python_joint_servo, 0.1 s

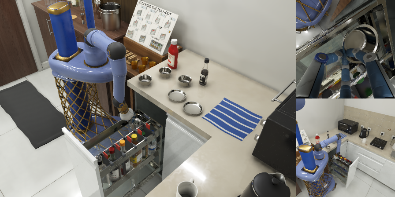R joints 33 73 -3 113 89 23 -134, 366 -111 251, 12 34 -93, 97 15 17, 0, tips 0 -7 146, 8 5 146, -6 3 146. Torso joints 580. Base. Camera 980 -1163 1480, -33 69 -65, 90 43 1
arm.servo_j([0.568, 1.265, -0.049, 1.968, 1.558, 0.402, -2.337])
arm.gripper.move(0.000)
arm.move_thumb(0.000, -0.007, 0.146)
arm.move_index(0.008, 0.005, 0.146)
arm.move_middle(-0.006, 0.003, 0.146)
torso.move(0.580)
base.move(0.000, 0.000, 0.000)

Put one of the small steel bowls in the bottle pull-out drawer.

arm.servo_j([0.570, 1.305, -0.035, 1.939, 1.595, 0.390, -2.373])
arm.move_thumb(0.000, 0.001, 0.141)
arm.move_index(-0.004, -0.001, 0.139)
arm.move_middle(0.006, -0.003, 0.139)
